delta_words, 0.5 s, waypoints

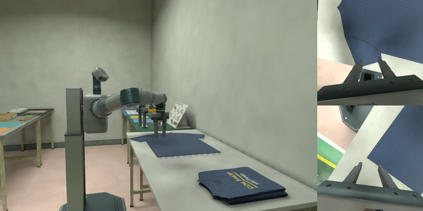R 14 369 1457, 0 100 0, 74 0 67, 62. L -143 386 1901, 1 100 1, 61 0 -79, 58. Base. Camera 520, 0 11 99, 100 -1 0

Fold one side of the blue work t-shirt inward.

R right 5 down 77 away 5 cw 22 close 13 L left 64 down 63 away 2 ccw 7 close 10 B500500500
